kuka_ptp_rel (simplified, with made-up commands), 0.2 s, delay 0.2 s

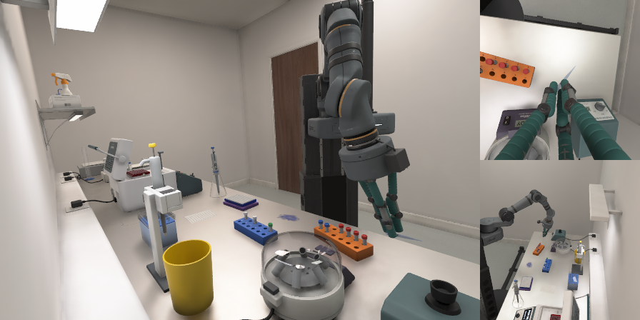R joints 26 -11 57 94 17 45 -47, 588 -83 103, -1 31 -95, 7 95 31, 10. Torso joints 865. Base. Camera 1089 -376 364, -98 -4 -17, -3 100 -8

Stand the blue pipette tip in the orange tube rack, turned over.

PTP_REL {A1 -3.87, A2 0.97, A3 -3.23, A4 4.95, A5 -12.11, A6 -4.26, A7 17.53}
GRIP(0.0)
